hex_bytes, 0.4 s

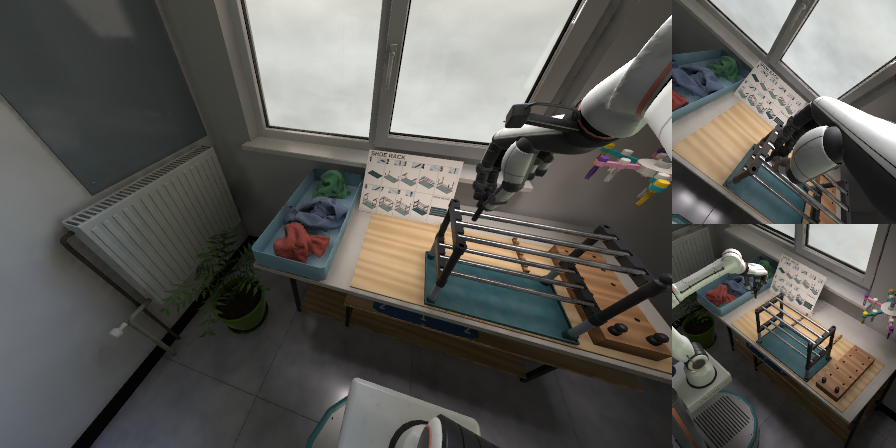R 324 281 390, 2 100 5, 16 -5 99, 13, tips 22 47 176, 33 81 178, 9 83 178, -14 61 79, -31 59 72. Base. Camera 731, 0 68 74, 100 0 0

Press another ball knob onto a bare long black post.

8097D5B2C800800800FFC800800800800800800800800800800800800800800800800800800
